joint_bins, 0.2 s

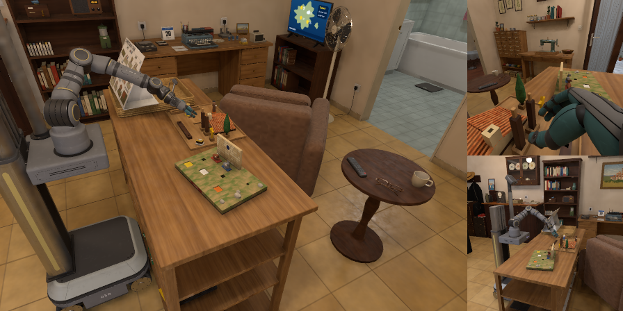R joints -69 58 -68 104 -3 21 133, 597 26 116, 71 3 -70, 5 -100 1, 30, tips 13 18 105, 18 60 106, 3 61 105. Torso joints 508. Base. Camera 192 -1170 752, 39 72 -58, 89 -45 4

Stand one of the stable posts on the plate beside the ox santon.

131 133 129 124 130 128 131 94 128 128 128 128 128 128 128 128 128 128 128 128 128
